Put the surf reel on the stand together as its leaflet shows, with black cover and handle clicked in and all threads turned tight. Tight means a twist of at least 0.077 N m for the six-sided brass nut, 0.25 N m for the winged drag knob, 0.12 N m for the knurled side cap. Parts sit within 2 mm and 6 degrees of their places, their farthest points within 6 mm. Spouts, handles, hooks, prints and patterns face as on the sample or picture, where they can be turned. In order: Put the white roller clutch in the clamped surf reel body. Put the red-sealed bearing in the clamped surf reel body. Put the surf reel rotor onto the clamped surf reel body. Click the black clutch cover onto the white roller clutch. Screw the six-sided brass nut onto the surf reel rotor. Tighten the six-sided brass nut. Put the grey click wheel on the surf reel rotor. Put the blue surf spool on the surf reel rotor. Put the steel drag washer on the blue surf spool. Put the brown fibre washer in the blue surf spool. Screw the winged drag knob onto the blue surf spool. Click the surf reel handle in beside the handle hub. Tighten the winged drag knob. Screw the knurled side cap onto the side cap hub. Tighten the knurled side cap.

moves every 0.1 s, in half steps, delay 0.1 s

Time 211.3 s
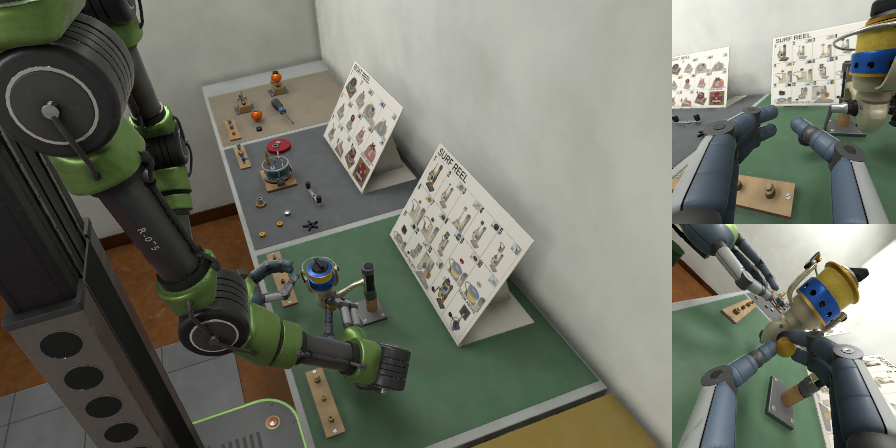C539 R477713440469500595555419518012t500485644i512513646m488514646e439642378 L451711469585499552551521417014t500516645i512485647m488485647e384639506

hold
R499500501t500504498i500497499m500497499
R500500500t500499500i500499500m500499500
Rt500499500i500502500m500502500
R499500499t500498500i500503500m500503500
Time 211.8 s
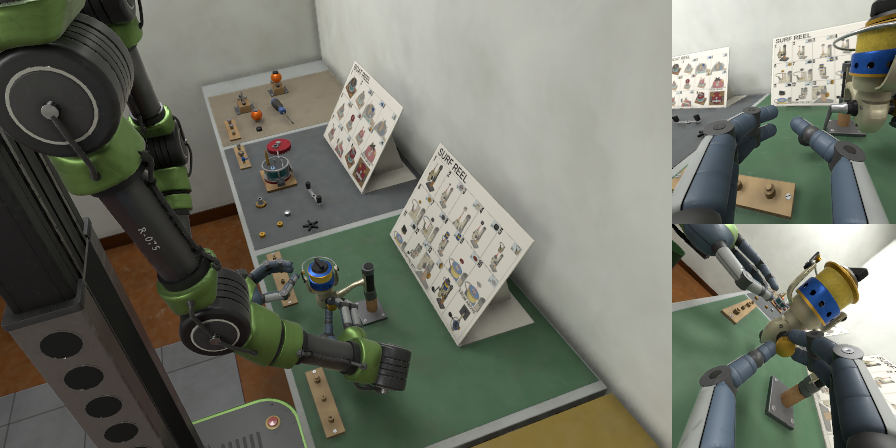C539 R477713440468500595555419518015t500483644i512515646m488515646e439642379 L451711469585499552551521417014t500516645i512485647m488485647e384639506

Rt500497500i500504500m500504500
Rt500491500i500510500m500509500
Rt500489501i500512500m500511500
Rt500492501
hold
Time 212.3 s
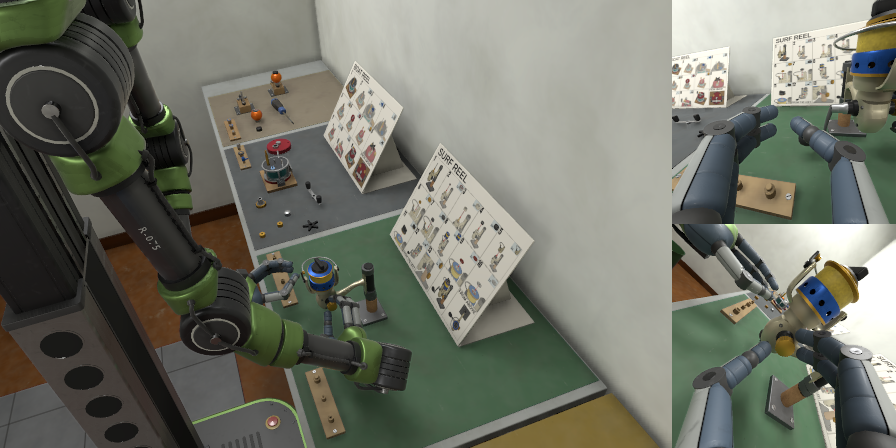C539 R477713440468500595555419519034t500474645i512525646m488524646e439642379 L451711469585499552551521417014t500516645i512485647m488485647e384639506

hold
R507496498507506504500t500499500
R514492497516512507500
R518486495520516508500
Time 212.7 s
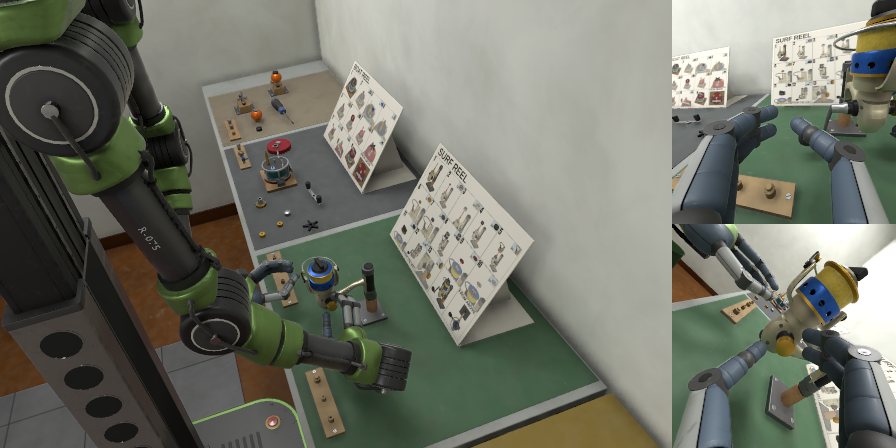C539 R477713440469499595556419518039t500472645i512528646m488527646e440642379 L451711469585499552551521417014t500516645i512485647m488485647e384639506

R514482497521516507500
R501474496514512505500
R489466495509506503500
R483464495
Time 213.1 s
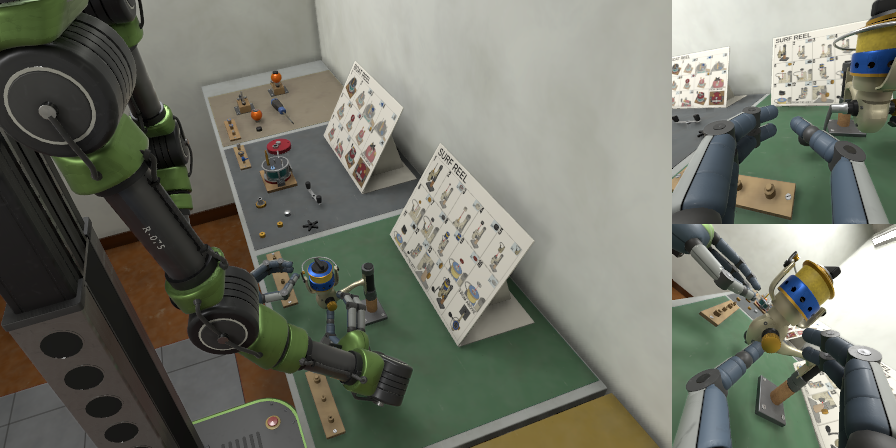C539 R480710439478487597561420503045t500466646i512528646m488528646e440642378 L451711469585499552551521417014t500516645i512485647m488485647e384639506

R487466496t500508499
R499472501t500509499
R507480504t500509499
R517488505t500507499
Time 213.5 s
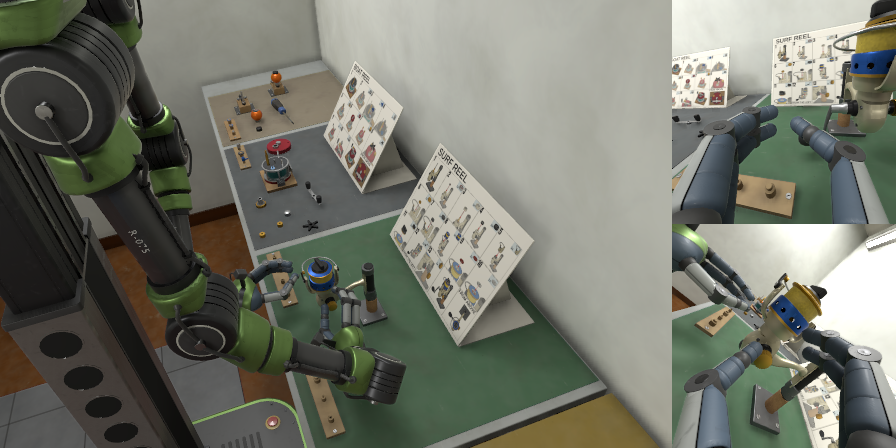C539 R478705439478486597561421502043t500468646i512528646m488528646e435642377 L451711469585499552551521417014t500516645i512485647m488485647e384639506

R521496507t500503500
R526504508t500501500
R526512508t500498500
R524520509
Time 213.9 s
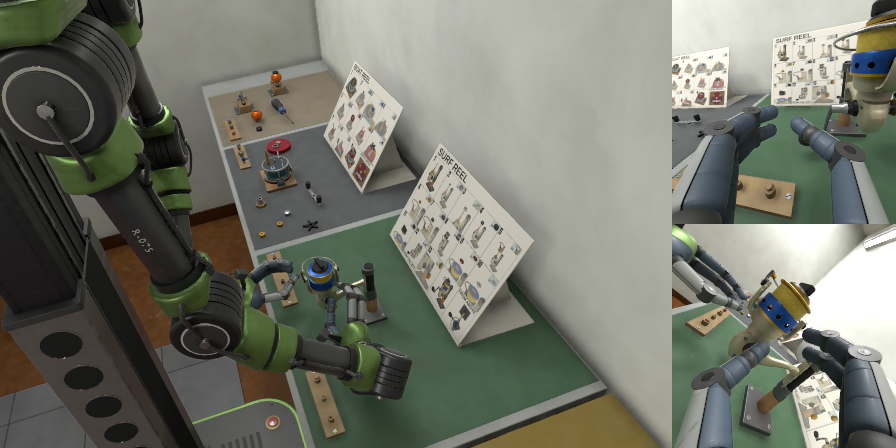C539 R482703440479486597561421502034t500477645i512528646m488528646e439642378 L451711469585499552551521417014t500516645i512485647m488485647e384639506

R519524510t500494501
R510526507t500492501
R503524503t500492502
R493520499t500492501
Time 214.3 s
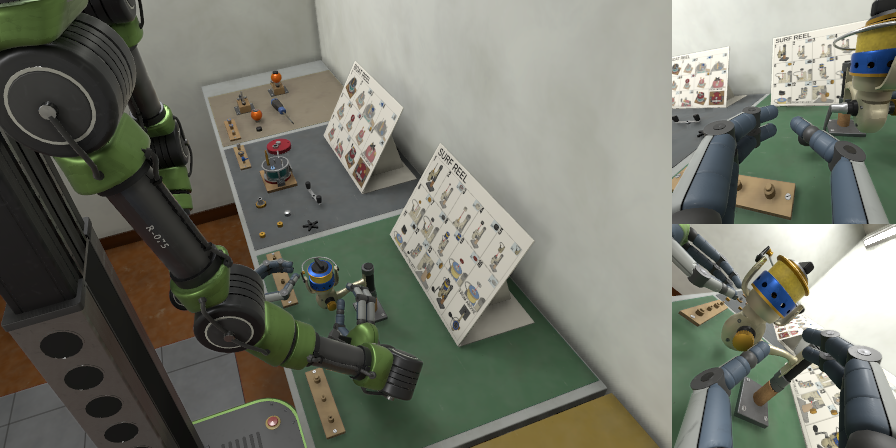C539 R486707441479486597561421502037t500474645i512528646m488528646e448640379 L452711469585500552551521417014t500516645i512485647m488485647e384639506

R486516497t500494501
R480508495
R474502492
R470494491
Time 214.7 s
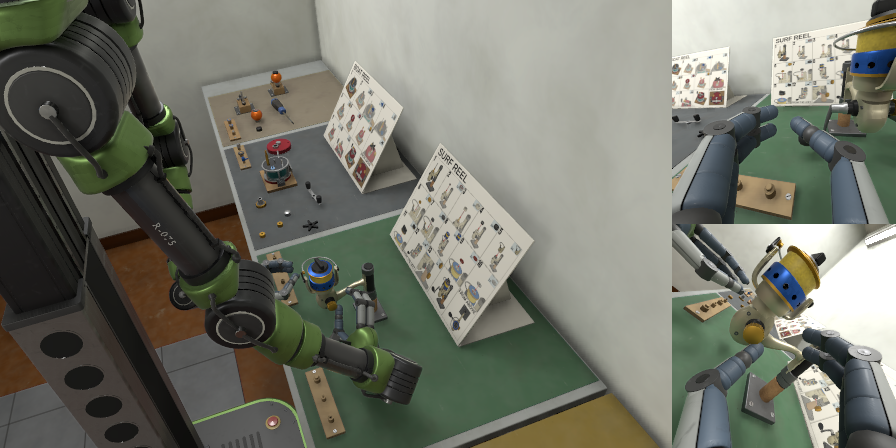C539 R485710441479486597561420502042t500468646i512528646m488528646e448640379 L451711469585499552551521417014t500516645i512485647m488485647e384639506

R466486489t500500501
R466478489t500503500
R472472492t500507500
R484470496t500509499
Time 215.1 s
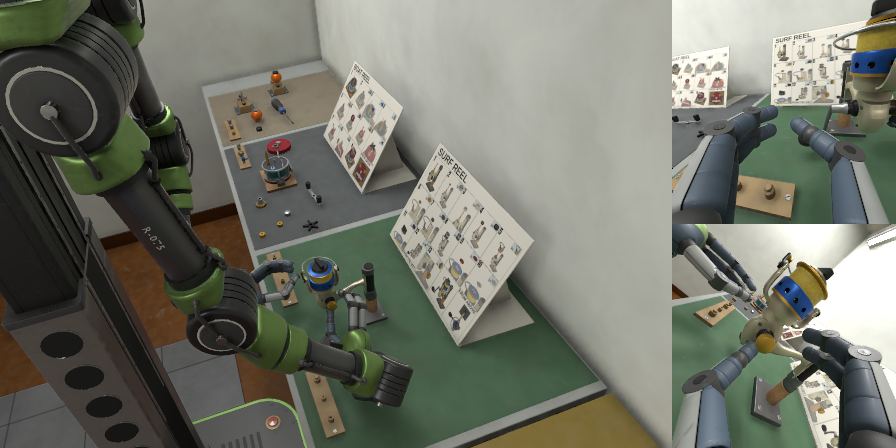C539 R480708439478487597560420503048t500463647i512528646m488528646e438642377 L451711469585499552551521417014t500516645i512485647m488485647e385639506

R493472499t500510499
R504478501t500509498
R511484503t500509498
R520492505t500505499
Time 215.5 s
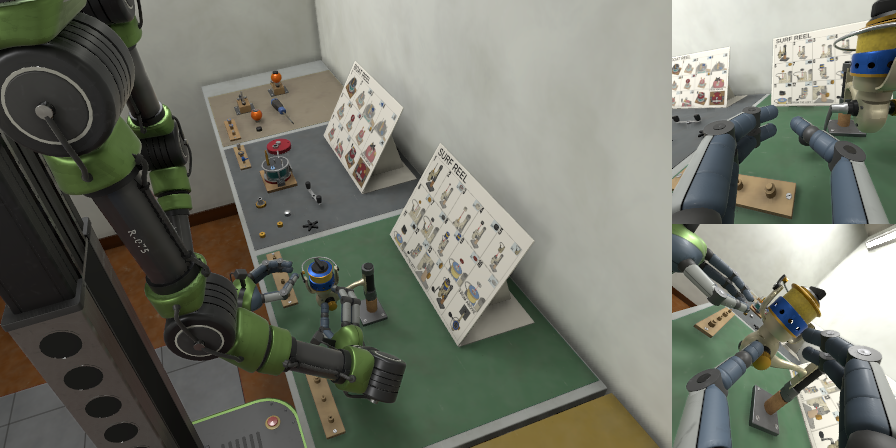C539 R478704439478486597561421502041t500470646i512528646m488528646e434642377 L451711469585499552551521417014t500516645i512485647m488485647e384639506

R523498508t500501500
R527506509t500499500
R527516509t500497500
R524522509t500495501
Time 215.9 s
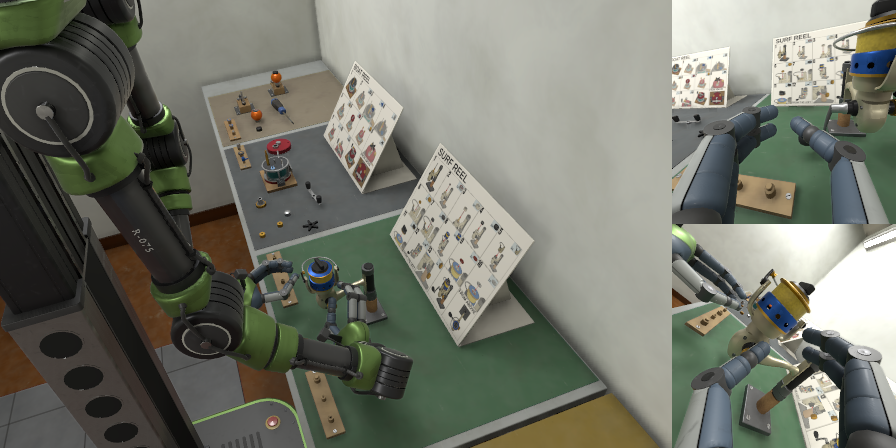C539 R483703440478486597561421502034t500477644i512528646m488528646e440641378 L451711469585499552551521417014t500516645i512485647m488485647e384639506

R517526508t500493501
R507526504t500492502
R499524501t500492502
R490518499
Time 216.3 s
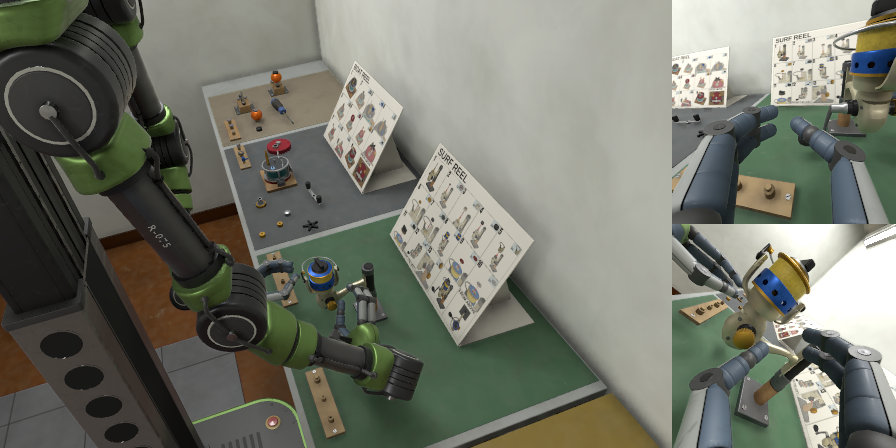C539 R486708441478486597561421502038t500473645i512528646m488528646e448640379 L452711469585500552551521417014t500516645i512485647m488485647e384639506

R484512496t500495501
R479504493
R473498491t500499500
R469490489
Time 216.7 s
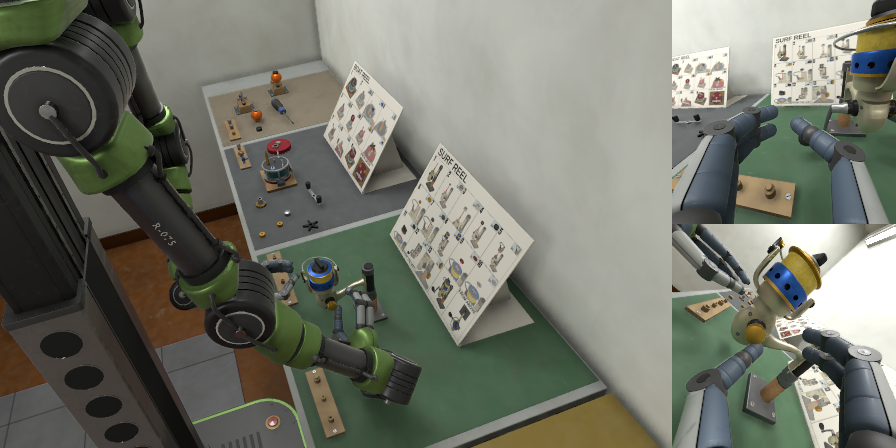C539 R484710441479486597561420502043t500467646i512528646m488528646e447640379 L451711469585499552551521417014t500516645i512485647m488485647e384639506

R466482489t500502499
R470474491t500505499
R479472493t500508499
R489472497t500510499
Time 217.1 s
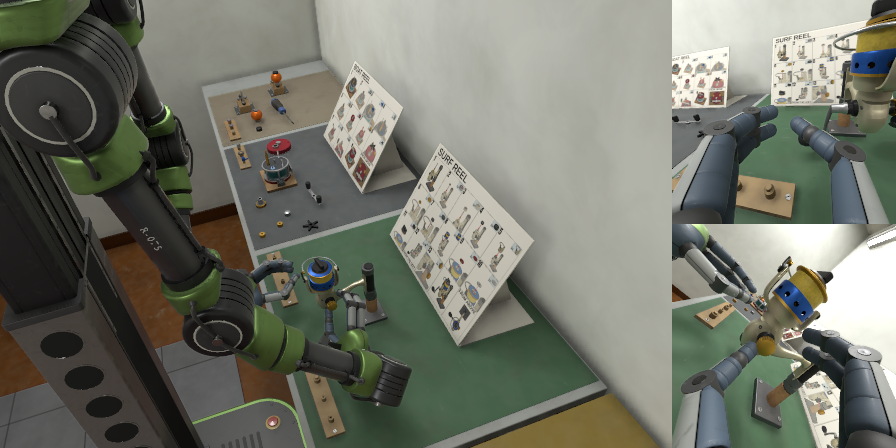C539 R479708439478487597560420502048t500463646i512528646m488528646e437642377 L451711469585499552551521417014t500516645i512485647m488485647e384639506

R497476500t500511499
R501482501t500510498
hold
Rt500505499
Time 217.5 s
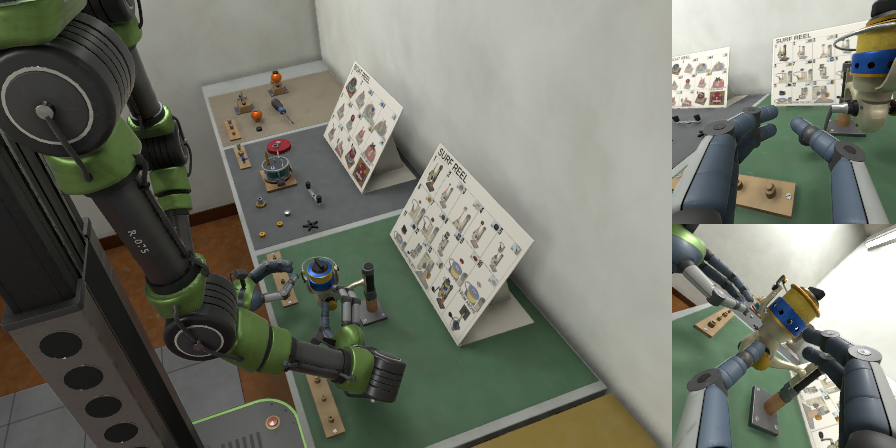C539 R478704439478486597561421502038t500473645i512528646m488528646e434642377 L451711469585499552551521417014t500516645i512485647m488485647e384639506

R499500499t500502500
Rt500500501
Rt500499501
R500500500t500498500
R504498501t500497500
R509496503t500496500
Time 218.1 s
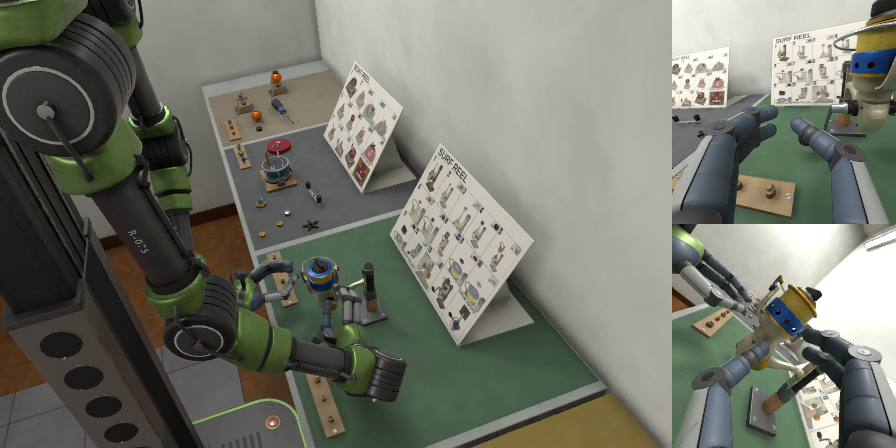C539 R479704439479486597561421502036t500475645i512528646m488528646e434642377 L451711469585499552551521417014t500516645i512485647m488485647e384639506

R513496504t500496501
R514500505t500497501
R514502505t500497501
R514506505t500496501
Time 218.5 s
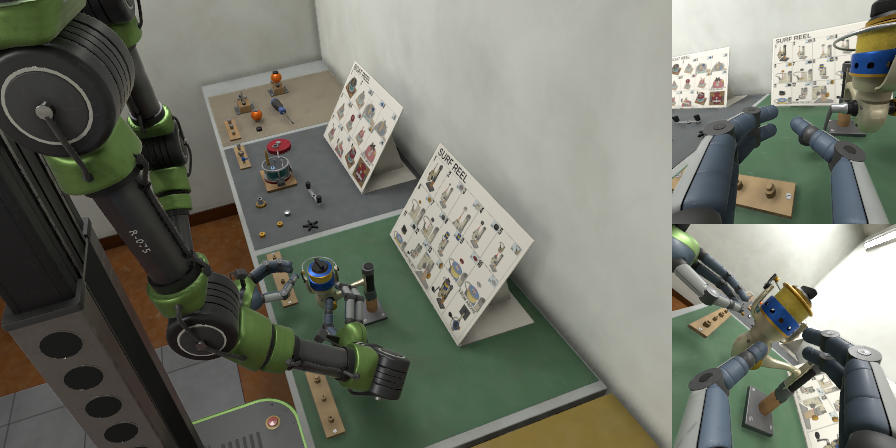C539 R480703439478486597561421502037t500474645i512528646m488528646e436642377 L451711469585499552551521417014t500516645i512485647m488485647e384639506

R514508505t500494501
R513510507t500492501
R509512505t500491501
R506512506t500490501
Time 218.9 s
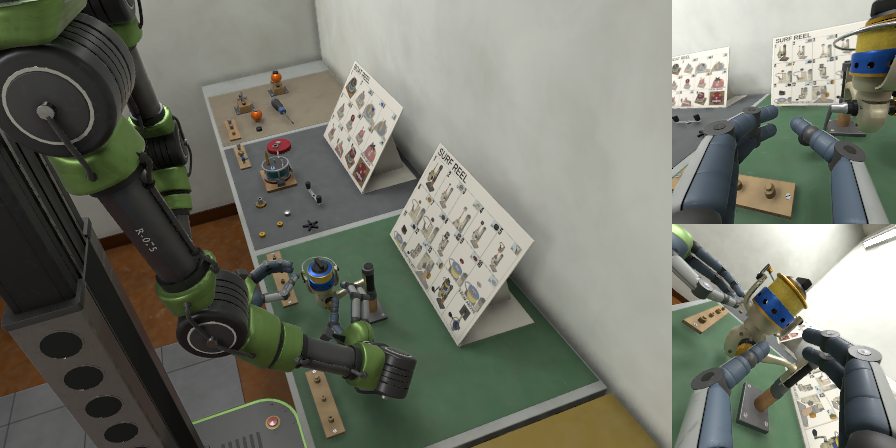C539 R484704440479486597561421502035t500476645i512528646m488528646e440641378 L451711469585499552551521417014t500516645i512485647m488485647e384639506

R504514504t500489502
R501514504t500489502
R501514504t500489502
R499514504t500489501
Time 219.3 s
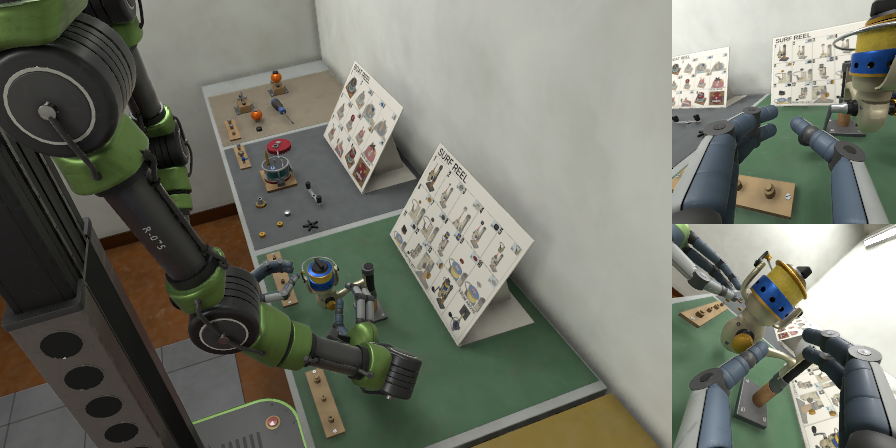C539 R486706441479486597561420502038t500473645i512528646m488528646e445641378 L451711469585499552551521417014t500516645i512485647m488485647e384639506

R497514503t500489501
R493514502
R490514502
R487514499t500496501
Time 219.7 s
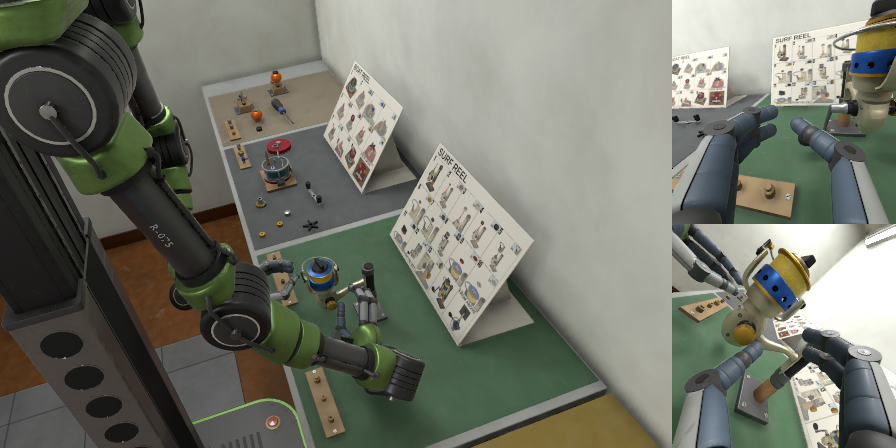C539 R487708441479486597560420502044t500467646i512528646m488528646e448640379 L451711469585499552551521417014t500516645i512485647m488485647e384639506

R486510497t500500501
R486506495t500503500
R486502495t500504499
R483500495t500505499
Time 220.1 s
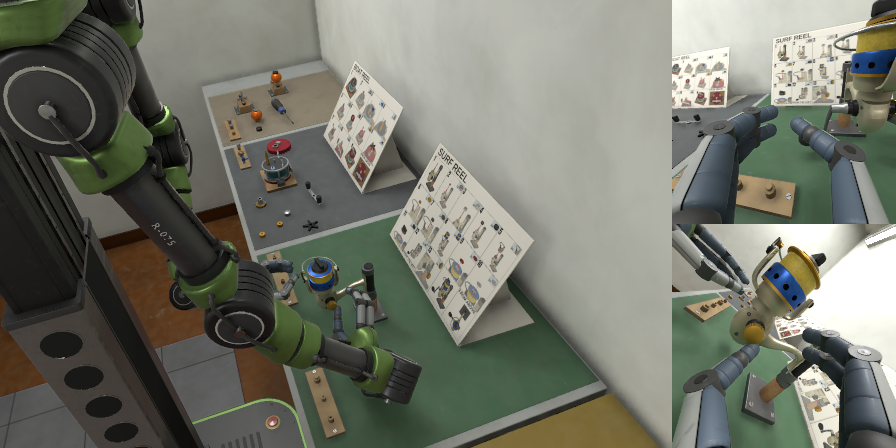C539 R485710441479486597561421502046t500465647i512528646m488528646e448640379 L451711469585499552551521417014t500516645i512485647m488485647e384639506

R483496495t500505499
R481494493t500505499
R480492492t500506499
R480488492t500507499
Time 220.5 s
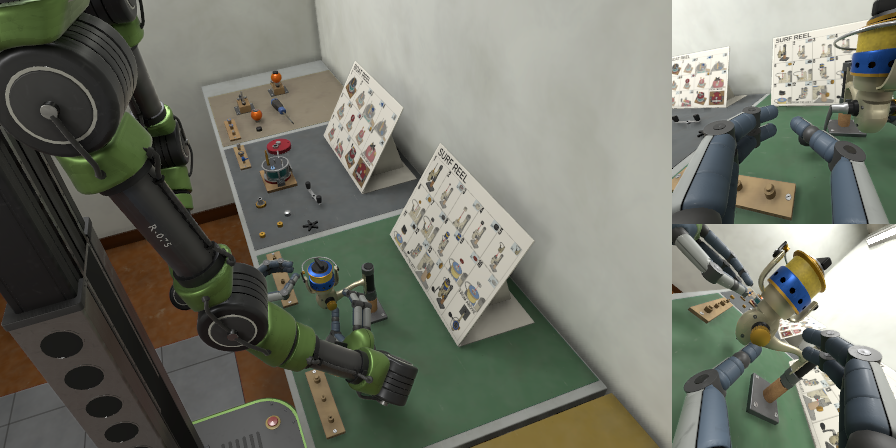C539 R483710440479487597560420502046t500465646i512528646m488528646e444641378 L452711469585500552551521417014t500516645i512485647m488485647e384639506

Rt500509499
R491490497t500511499
Rt500513498
Rt500514498
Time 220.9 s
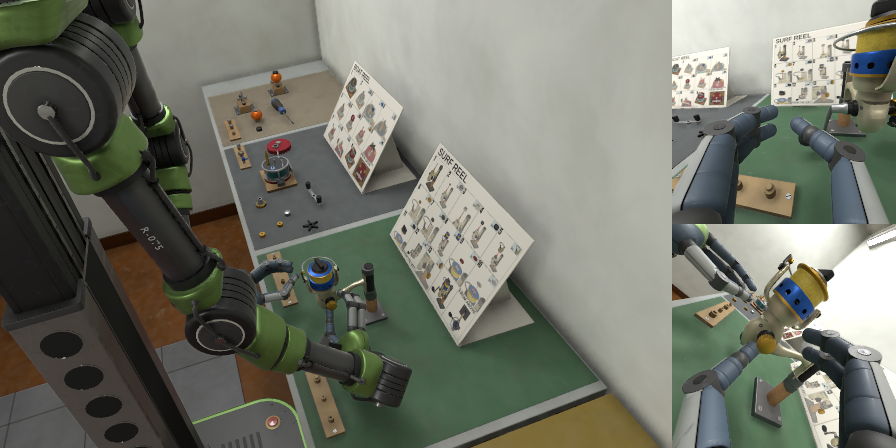C539 R481709439478487597560420502047t500463646i512528646m488528646e442641378 L451711469585499552551521417014t500516645i512485647m488485647e384639506

Rt500516497
Rt500517497
Rt500519497
R496500499t500504499i500495500m500495500
R490510496t500501499
R483518497504500482500t500500499
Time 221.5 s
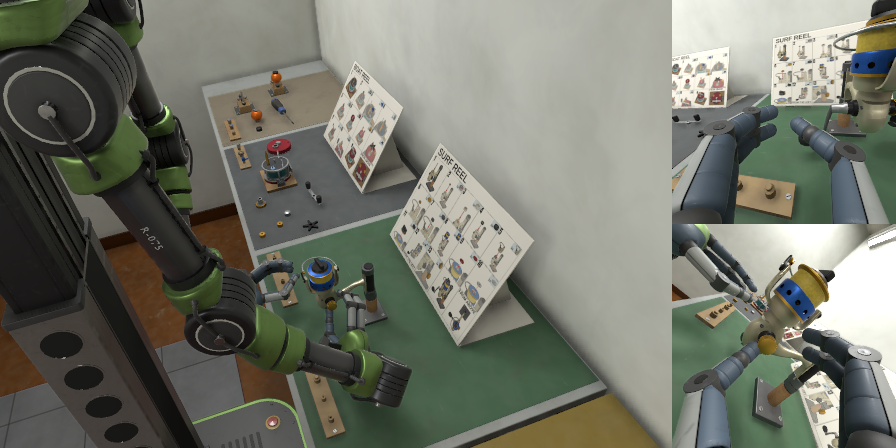C539 R480709439478486597560420502045t500464646i512526646m488526646e442641378 L451711469585499552551521417014t500516645i512485647m488485647e384639506

R479524502509496445500t500501499i500501500m500501500
R482520505512494406500t500505499i500498499m500498499
R490510504515494384500t500508499i500495499m500495499
R496502501516496382500t500506500i500497500m500497500
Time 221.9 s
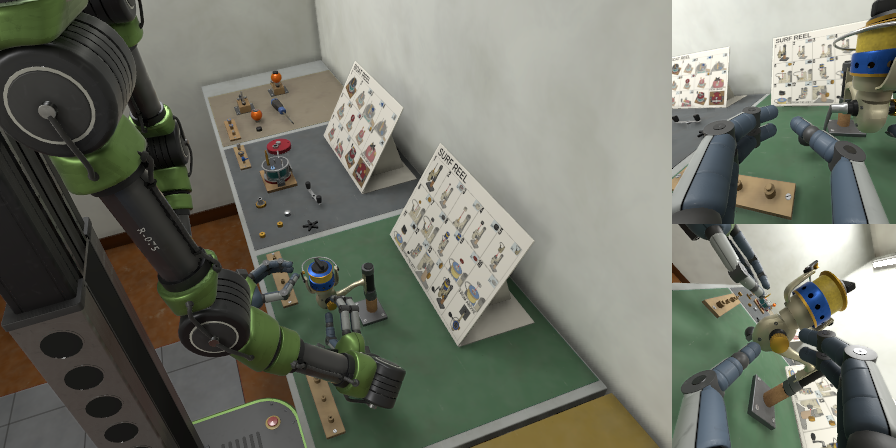C539 R478713440472489595530405498039t500467645i512524646m488523646e434642377 L451711469585499552551521417014t500516645i512485647m488485647e384639506

R497498500516500394500t500506501i500501501m500502501
R499498499513502418500t500502500i500499500m500499500
R499500499508504452500t500501500i500500501m500500501
Rm500500501
